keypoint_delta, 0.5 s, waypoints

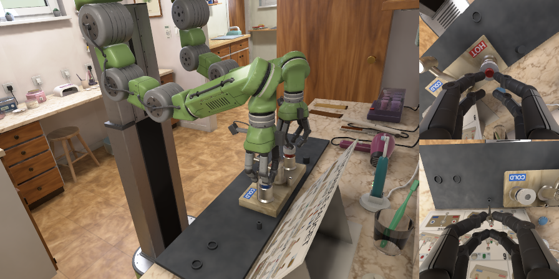R 95 404 589, 0 100 0, 57 0 82, 5, tips 18 -9 146, 18 12 146, -18 6 145, -18 -4 146. L 236 443 838, 0 100 0, 96 0 26, 13, tips 19 14 147, 18 -14 147, -18 -14 146, -18 15 146. Base. Camera 593, -4 43 90, 99 10 0

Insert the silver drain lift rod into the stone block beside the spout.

R521474526502501505496501496t500520490i500471484m500474484r500527483 L507485533516500514484501486t500510500i500490500m500490500r500509500 B500500500
